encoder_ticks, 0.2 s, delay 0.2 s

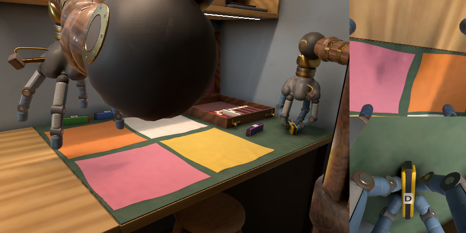R joints -15 -19 27 115 8 -91 -17, 425 -362 26, 12 -2 -99, 98 14 11, 27, tips 0 -23 178, 24 2 177, 1 24 177, -22 -2 178. L joints -46 -23 54 125 18 -102 -113, 438 385 128, 14 2 -99, 40 91 8, 195, tips 0 110 179, 110 0 179, 0 -110 179, -110 0 179. Torso joints 550. Base. Camera -223 471 324, 85 -46 -28, -47 -88 3
1873,1837,2350,3352,2140,1012,1855,27,0,-23,178,24,2,177,1,24,177,-22,-2,178,1528,1781,2657,3472,2256,891,763,195,0,110,179,110,0,179,0,-110,179,-110,0,179,550,0,0,2048

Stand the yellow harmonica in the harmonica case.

1873,1840,2351,3359,2139,1002,1855,13,0,-16,174,13,-4,172,-2,14,172,-12,2,173,1528,1781,2657,3472,2256,891,763,195,0,110,179,110,0,179,0,-110,179,-110,0,179,550,0,0,2048
